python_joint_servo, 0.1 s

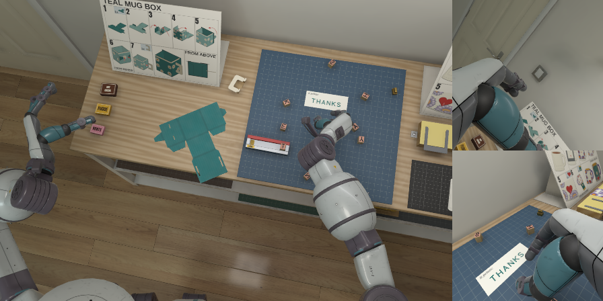R joints -22 99 53 106 46 -60 124, 791 -609 91, 56 18 -81, 30 -95 -1, 18, tips 21 31 153, 23 85 155, 9 54 93. L joints 111 39 -36 133 29 -104 129, 712 115 459, 75 -59 -30, -62 -78 -5, 119, tips 21 13 152, 30 -130 154, 6 -130 154. Torso joints 273. Base. Camera 303 -375 1483, 26 7 -96, 0 -100 -8
right.servo_j([-0.385, 1.723, 0.917, 1.844, 0.796, -1.055, 2.161])
right.gripper.move(0.018)
right.move_thumb(0.021, 0.031, 0.153)
right.move_index(0.023, 0.085, 0.155)
right.move_middle(0.009, 0.054, 0.093)
left.servo_j([1.945, 0.672, -0.636, 2.328, 0.500, -1.810, 2.251])
left.gripper.move(0.119)
left.move_thumb(0.021, 0.013, 0.152)
left.move_index(0.030, -0.130, 0.154)
left.move_middle(0.006, -0.130, 0.154)
torso.move(0.273)
base.move(0.000, 0.000, 0.000)

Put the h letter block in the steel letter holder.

right.servo_j([-0.421, 1.796, 0.920, 1.776, 0.782, -1.145, 2.298])
right.move_thumb(0.021, 0.032, 0.153)
left.servo_j([1.941, 0.674, -0.636, 2.329, 0.499, -1.807, 2.252])
torso.move(0.274)
